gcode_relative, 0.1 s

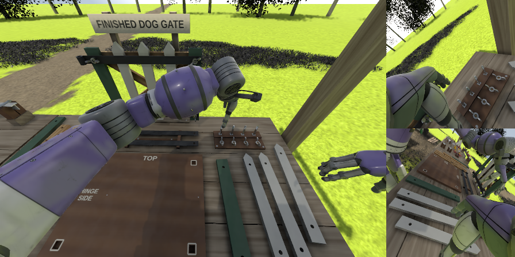R 314 -431 991, 0 0 -100, 27 96 0, 96, tips 15 -12 123, 21 106 124, 4 106 125, -13 107 122. L 558 -122 1021, 0 1 -100, -92 38 0, 96, tips 15 12 123, 21 -106 124, 4 -106 125, -13 -107 122. Base. Head 2 45. Camera 153 2 1353, 70 3 -71, 4 -100 0

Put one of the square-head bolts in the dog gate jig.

M100 (base) 3.1 -3.5 0.1
